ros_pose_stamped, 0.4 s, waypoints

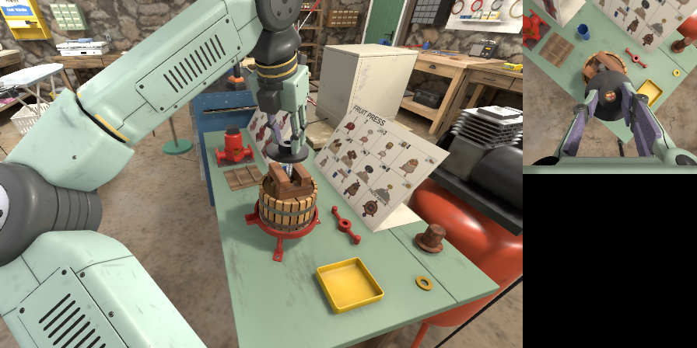R 655 148 350, 34 -7 -94, -19 -98 0, 38. Base. Camera 237 33 564, 75 31 -58, 38 -92 0
pose: {position: {x: 0.6551, y: 0.1475, z: 0.3505}, orientation: {x: 0.980, y: -0.092, z: 0.175, w: 0.018}}
gripper: {position: 0.0378}
base: {forward: 0.0000, left: 0.0000, turn_left: 0.000}

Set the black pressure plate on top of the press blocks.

pose: {position: {x: 0.7161, y: 0.1530, z: 0.3351}, orientation: {x: 0.982, y: -0.013, z: 0.190, w: 0.005}}
gripper: {position: 0.0290}
